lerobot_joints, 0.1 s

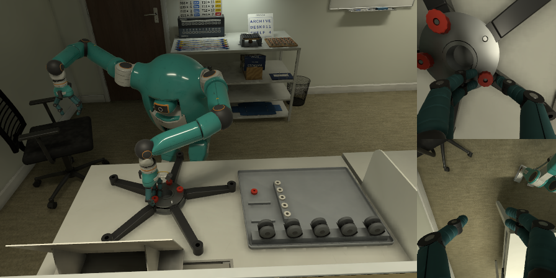R joints 114 138 -85 130 108 -88 -94, 284 -472 192, 1 0 -100, -35 94 0, 67, tips 0 -43 145, 12 41 147, -12 42 147. L joints 109 52 -81 80 -88 81 60, 596 146 63, 1 0 -100, 99 14 1, 31, tips 0 25 145, 12 -24 147, -12 -23 147. Torso joints 377. Base. Camera 1268 613 872, -78 -27 -56, -31 95 -3
{"right_j1.pos": 114.5, "right_j2.pos": 138.0, "right_j3.pos": -85.0, "right_j4.pos": 129.6, "right_j5.pos": 107.6, "right_j6.pos": -87.6, "right_j7.pos": -93.8, "right_grip.pos": 53, "right_thumb_x.pos": 0.0, "right_thumb_y.pos": -42.7, "right_thumb_z.pos": 145.4, "right_index_x.pos": 11.5, "right_index_y.pos": 41.4, "right_index_z.pos": 146.9, "right_middle_x.pos": -11.5, "right_middle_y.pos": 41.5, "right_middle_z.pos": 146.6, "left_j1.pos": 108.9, "left_j2.pos": 51.7, "left_j3.pos": -81.4, "left_j4.pos": 79.7, "left_j5.pos": -87.7, "left_j6.pos": 80.9, "left_j7.pos": 60.2, "left_grip.pos": 25, "left_thumb_x.pos": 0.0, "left_thumb_y.pos": 24.8, "left_thumb_z.pos": 145.3, "left_index_x.pos": 11.5, "left_index_y.pos": -24.0, "left_index_z.pos": 146.7, "left_middle_x.pos": -11.5, "left_middle_y.pos": -23.4, "left_middle_z.pos": 146.8, "t1.pos": 377.2, "forward.pos": 0.0, "left.pos": 0.0, "turn_left.pos": 0.0}

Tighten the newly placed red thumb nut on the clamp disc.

{"right_j1.pos": 114.5, "right_j2.pos": 138.0, "right_j3.pos": -85.0, "right_j4.pos": 129.6, "right_j5.pos": 107.6, "right_j6.pos": -87.6, "right_j7.pos": -93.8, "right_grip.pos": 53, "right_thumb_x.pos": 0.0, "right_thumb_y.pos": -43.1, "right_thumb_z.pos": 145.4, "right_index_x.pos": 11.5, "right_index_y.pos": 41.7, "right_index_z.pos": 146.9, "right_middle_x.pos": -11.5, "right_middle_y.pos": 42.0, "right_middle_z.pos": 146.5, "left_j1.pos": 109.6, "left_j2.pos": 51.9, "left_j3.pos": -82.7, "left_j4.pos": 79.6, "left_j5.pos": -86.7, "left_j6.pos": 80.1, "left_j7.pos": 86.9, "left_grip.pos": 25, "left_thumb_x.pos": 0.0, "left_thumb_y.pos": 24.5, "left_thumb_z.pos": 145.2, "left_index_x.pos": 11.5, "left_index_y.pos": -24.2, "left_index_z.pos": 146.6, "left_middle_x.pos": -11.5, "left_middle_y.pos": -22.9, "left_middle_z.pos": 146.7, "t1.pos": 377.3, "forward.pos": -0.2, "left.pos": -0.1, "turn_left.pos": 0.0}
